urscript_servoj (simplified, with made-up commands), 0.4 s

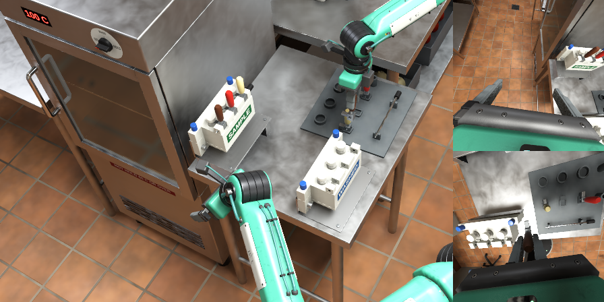R joints 120 25 -112 100 -61 72 -124, 557 -48 1060, -2 12 -99, 16 -98 -12, 20. L joints 116 76 -93 110 80 -75 36, 611 443 1166, 64 0 -77, 0 -100 0, 110. Torso joints 601. Camera -56 895 2398, 47 -37 -80, -75 -64 -15
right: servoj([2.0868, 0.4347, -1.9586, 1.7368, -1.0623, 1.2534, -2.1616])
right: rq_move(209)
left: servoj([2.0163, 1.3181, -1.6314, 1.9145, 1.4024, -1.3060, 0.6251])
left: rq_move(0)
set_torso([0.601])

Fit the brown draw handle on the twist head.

right: servoj([2.1068, 0.2863, -1.8760, 1.7495, -1.0112, 1.1947, -1.9900])
right: rq_move(254)
left: servoj([2.0152, 1.3191, -1.6323, 1.9165, 1.4007, -1.3043, 0.6263])
set_torso([0.602])
